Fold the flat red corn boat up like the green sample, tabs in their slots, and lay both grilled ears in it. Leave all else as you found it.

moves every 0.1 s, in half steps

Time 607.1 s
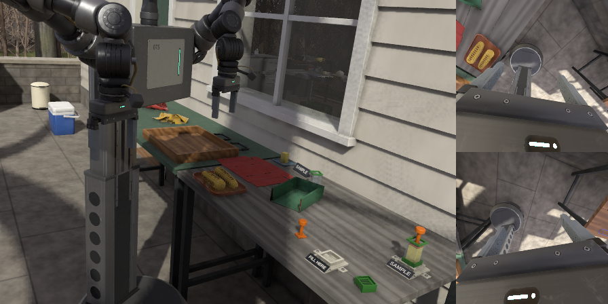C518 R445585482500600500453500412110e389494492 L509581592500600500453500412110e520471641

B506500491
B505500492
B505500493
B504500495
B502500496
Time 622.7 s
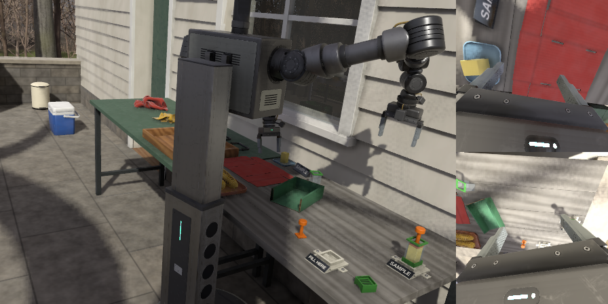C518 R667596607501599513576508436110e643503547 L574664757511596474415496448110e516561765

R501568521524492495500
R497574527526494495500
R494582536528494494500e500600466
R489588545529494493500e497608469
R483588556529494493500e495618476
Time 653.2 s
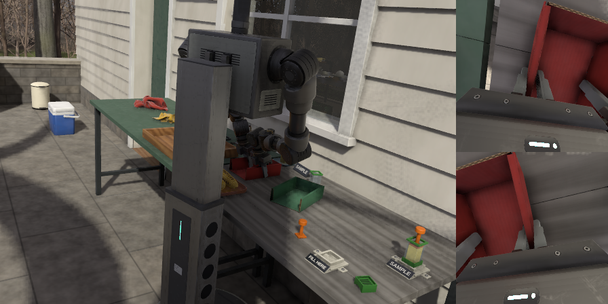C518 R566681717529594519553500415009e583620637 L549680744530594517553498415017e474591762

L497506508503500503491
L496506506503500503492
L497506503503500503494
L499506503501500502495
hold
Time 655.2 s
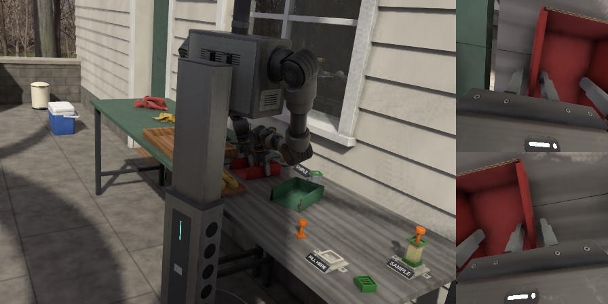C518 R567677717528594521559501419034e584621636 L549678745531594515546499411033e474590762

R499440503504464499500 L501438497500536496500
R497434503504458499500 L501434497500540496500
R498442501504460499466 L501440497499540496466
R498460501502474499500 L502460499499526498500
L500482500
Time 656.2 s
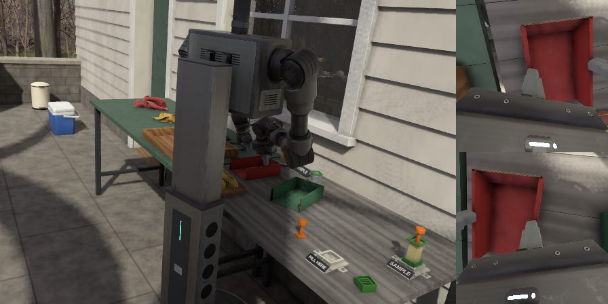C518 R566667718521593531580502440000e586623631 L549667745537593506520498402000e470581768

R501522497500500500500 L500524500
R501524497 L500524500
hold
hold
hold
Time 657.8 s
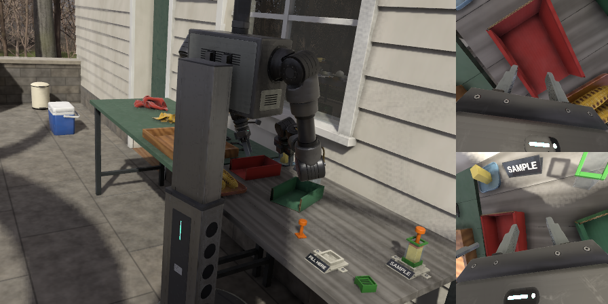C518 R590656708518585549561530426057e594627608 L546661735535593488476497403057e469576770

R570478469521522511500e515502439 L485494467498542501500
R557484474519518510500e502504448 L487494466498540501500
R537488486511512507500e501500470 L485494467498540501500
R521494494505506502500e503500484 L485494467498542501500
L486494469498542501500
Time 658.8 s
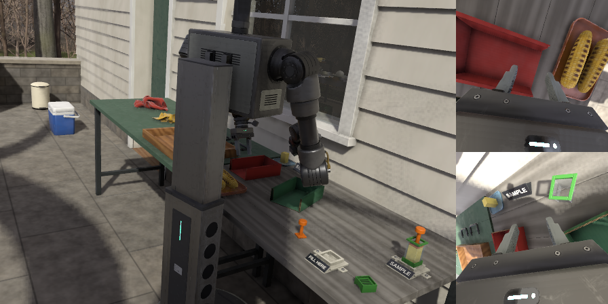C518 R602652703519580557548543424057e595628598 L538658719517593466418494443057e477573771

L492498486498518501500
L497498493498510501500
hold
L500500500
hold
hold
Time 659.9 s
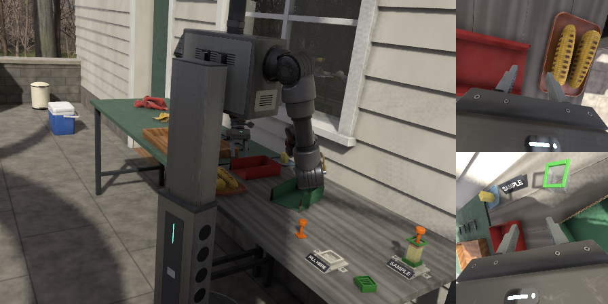C518 R597653698519580557548543423057e588628589 L533658712513592463414492450057e471573763

B446500501
B454500500
B466500500
R507504506 B484500500
hold
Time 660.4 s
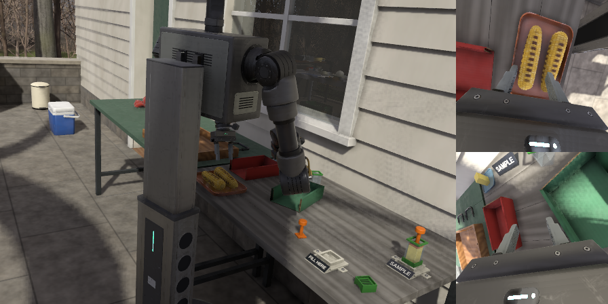C518 R580652679520579558548544424057e574627574 L515657693514592464414493450057e457573748

hold
hold
hold
hold
hold
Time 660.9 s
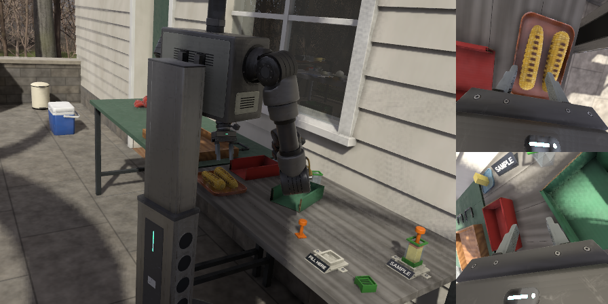C518 R580652680519579558548544424057e574627574 L516657694513592464414493450057e457573748

hold
hold
L503528492
L506554481
L506564476
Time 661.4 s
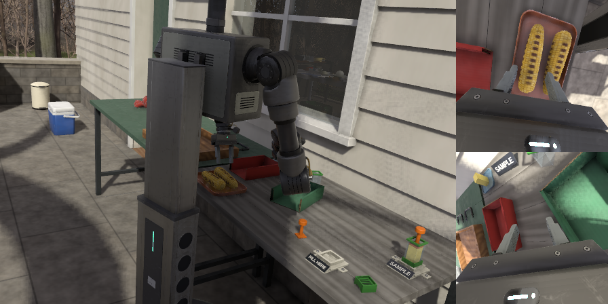C518 R581653680519579558548544424057e574627574 L516663692513592464414493450057e458577747

L507556480
L506548483
L504544483
L506538487
L504528488500500500497
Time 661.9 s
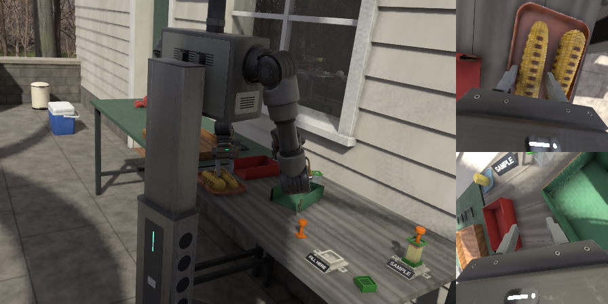C518 R581653680519579558548544424057e574627574 L518675688513592464414493450057e461585742

L502516493
L501508497
hold
L500502500500500500497
L500500500
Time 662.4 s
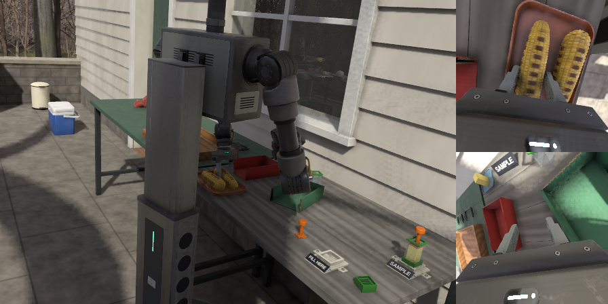C518 R581653680519579558548544424057e574627574 L518677687513592464414493450051e461587741

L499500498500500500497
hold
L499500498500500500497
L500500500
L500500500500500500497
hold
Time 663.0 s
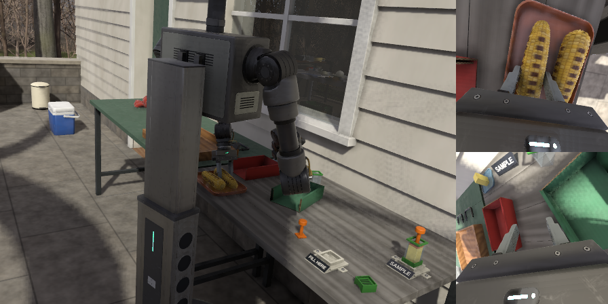C518 R581653680519579558548544424057e574627574 L518677687513592464414493450046e461587741

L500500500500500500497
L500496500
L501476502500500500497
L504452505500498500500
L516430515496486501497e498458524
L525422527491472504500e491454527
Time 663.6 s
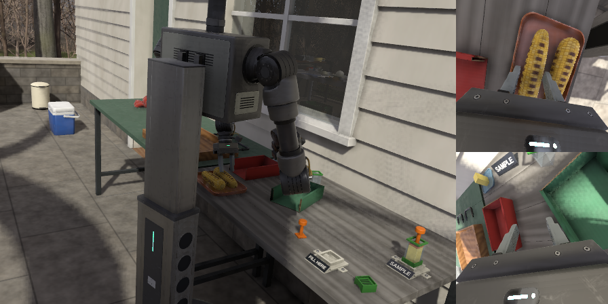C518 R581653680519579558548544424057e574627574 L520667689515592463417492445046e461582743

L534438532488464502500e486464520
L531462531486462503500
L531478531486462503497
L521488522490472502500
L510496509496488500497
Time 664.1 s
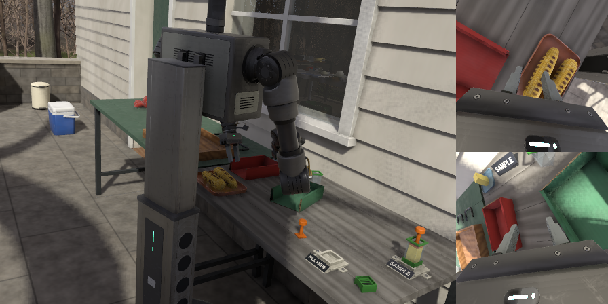C518 R581653680519579558548544424057e574627574 L527659696523589460435484426040e457577746

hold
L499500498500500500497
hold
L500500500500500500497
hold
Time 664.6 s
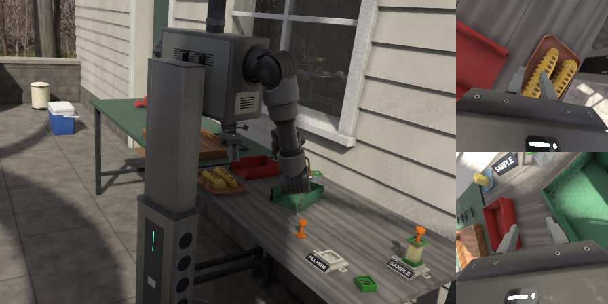C518 R581653680519579558548544424057e574627574 L527659696524588460436483425031e457577746

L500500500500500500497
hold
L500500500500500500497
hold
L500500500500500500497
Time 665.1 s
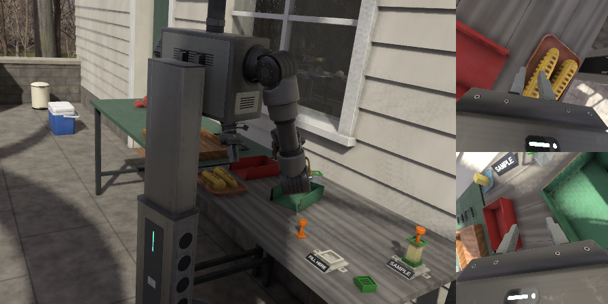C518 R581653680519579558548544424057e574627574 L527659696524588460436483425022e457577746

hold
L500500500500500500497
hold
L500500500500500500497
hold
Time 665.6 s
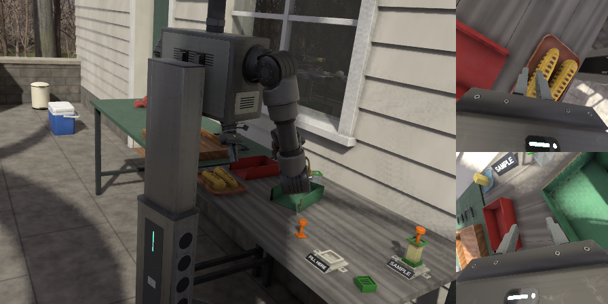C518 R581653680519579558548544424057e574627574 L527659696524588460436483425016e457577746

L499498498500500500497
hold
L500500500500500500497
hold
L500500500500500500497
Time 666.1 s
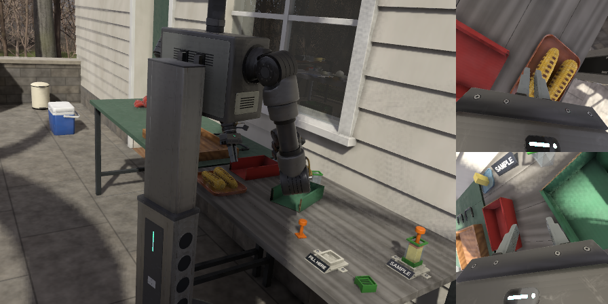C518 R581653680519579558548544424057e574627574 L527659696524588460436483425004e457577746

hold
L495500498502504499540
L481506494509516496540
L466510489514528492540
L458512486516534492533
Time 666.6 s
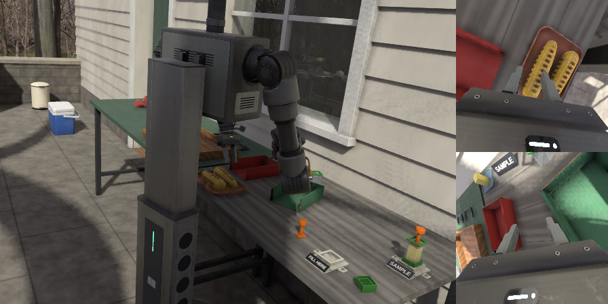C518 R581653680519579558548544424057e574627574 L522661694522590463426490433045e456577746

L459512488516534492500
L464512490514530492500
L471510492511522496500
L483506494507514497500
L492502495504508499500
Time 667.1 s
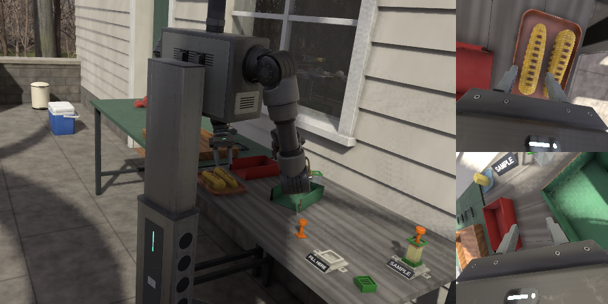C518 R581653680519579558548544424057e574627574 L515663692519593468414500449057e453578746

L497500499
hold
hold
L503520492
L505538485
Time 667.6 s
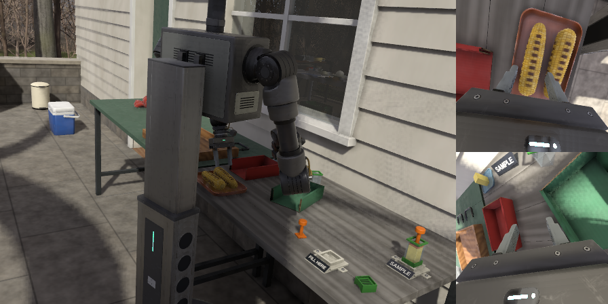C518 R580653680519579558548544424057e574627574 L515665691519593468414500450057e454579746

L506544483
L508538486
L508534488
L507532489
L505526492
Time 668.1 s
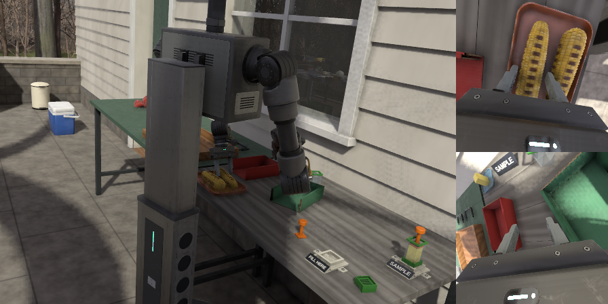C518 R581653680519579558548544424057e574627574 L517675688519593468414500450057e456586742

L503522492500502500496
L502514495
L503508497500500500500
L502502499500498500496
hold
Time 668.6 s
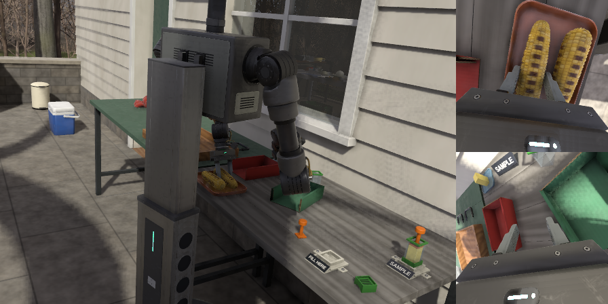C518 R581653680519579558548544424057e574627574 L518677687519593468414500450049e457588740

L500500500500500500496
hold
L500500500500500500496
hold
L500500500500500500496
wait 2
L500476500500500500506e504482511
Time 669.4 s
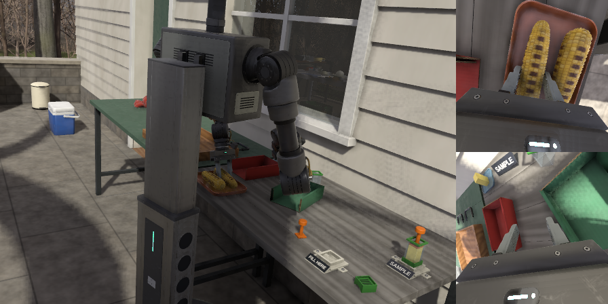C518 R581653680519579558548544424057e574627574 L518677687519593467414500450045e457588740

L503452503500498500500
L516428515494486500500
L525422527488472502500
L532434533486464503500
L532458533486462503500
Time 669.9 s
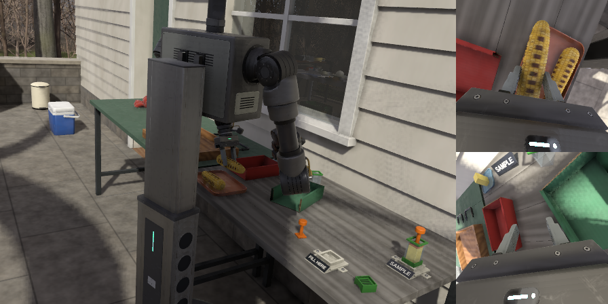C518 R581653680519579558548544424057e574628574 L523661692524591465425494434045e456579745

L530478529484464504500
L530484529484462504500
L530490529484462504500
L531492531486462503500
L532492533486462503500
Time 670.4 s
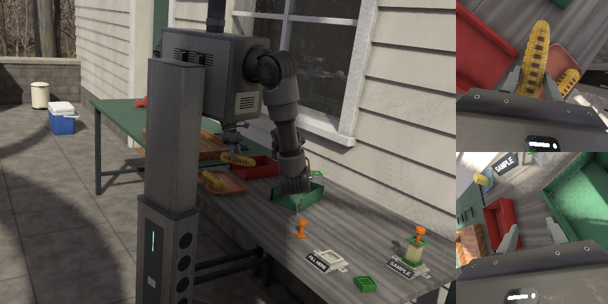C518 R581653680519579558548544424057e574628574 L531658700533587463451482415045e453578746

L532492533486462503500
L534494532485462501500e498498501
L534496532486462503500
L534496534486462503500
L534498532484464504500
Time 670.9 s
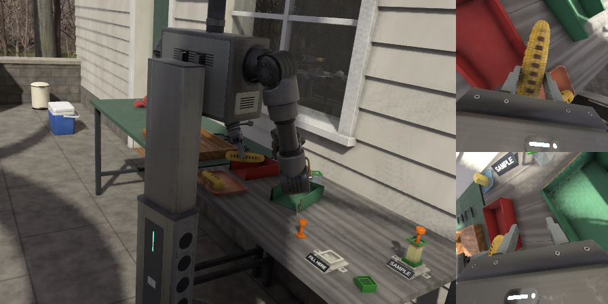C518 R581653680519579558548544424057e574627574 L539657708542583465482470406045e453579746

L534500534484462502500
L534500534486462503500
L534502534486462503500
L534502534486462503500
L532504535486462503500
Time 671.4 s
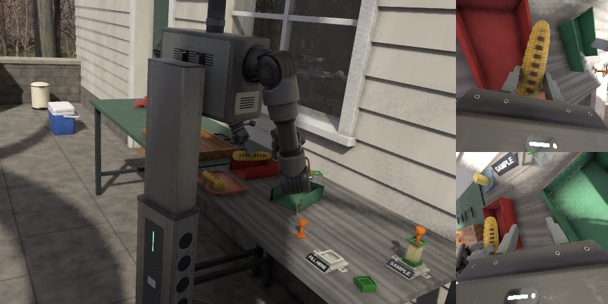C518 R581653680519579558548544424057e574627574 L548658717551580470514457411045e454582744

L534504534486464503500
L534506534486464503500
L534504534486462503500
L529504532488466502500
L524502525490474502500
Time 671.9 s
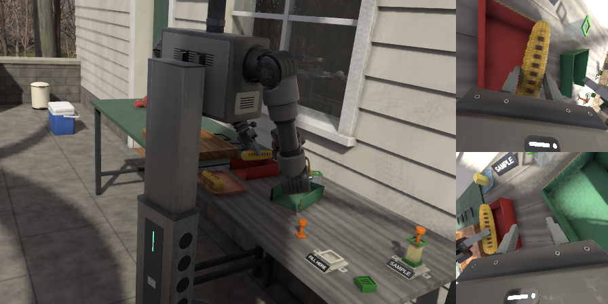C518 R581653680519579558548544424057e574627574 L556659726557579477541448425045e457586742

L515502516494484500500
L507498508498492501500
L501500502500496500500
L500498500
hold
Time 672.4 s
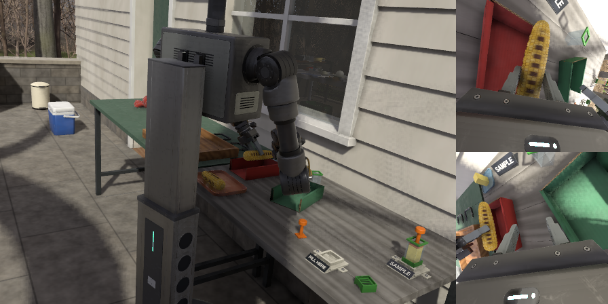C518 R581653680519579558548544424057e574627574 L558660727558579479545447428045e458587741

hold
L498520490506500504500
L496542482509500507500
L497552480512500510500e518518487
L498546488514500510500e519514488
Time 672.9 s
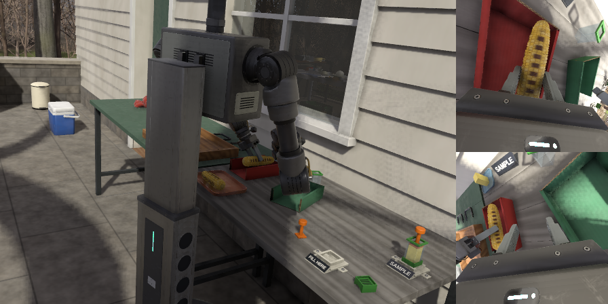C518 R581653680519579558548544424057e574628574 L557668725554583484548454425045e460589739

L497542493514500508500e521514488
L497540497513500506500e517514487
L498534501508500505500
L500526500
L500516500
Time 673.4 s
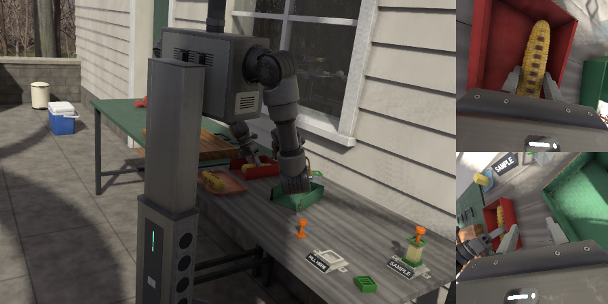C518 R581653680519579558548544424057e574627574 L557676724550586490550462422045e464592736

L499508498500500500510
L500502500502500499506
hold
L500500500500500500500
hold
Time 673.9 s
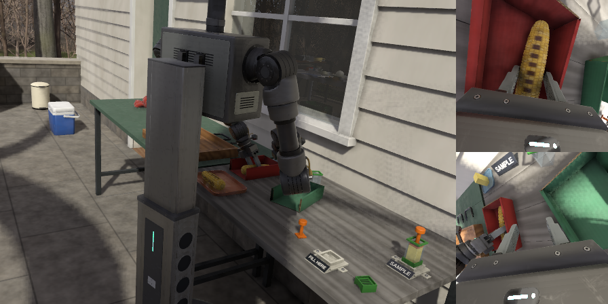C518 R581653680519579558548544424057e574627574 L557677724550586491550462422051e465593736

hold
hold
hold
R488504526498496501540 L485474501
R477510553497492503540 L470450505500500500506
R469512570497490503540 L460436519497504499500
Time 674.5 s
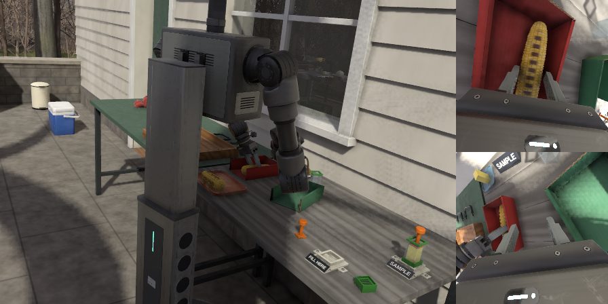C518 R579654685517580558550544425066e573627580 L555672724550586491550463422051e461591738

R468512568495490504536 L457440529496510500500
R470512567495490504500 L454440537493520498500
R470512567495490504500 L451444534493530498500
R472512566497490503500 L454462515496536500500
R472512566498490505500e495482566 L462480491501538497500e485468516
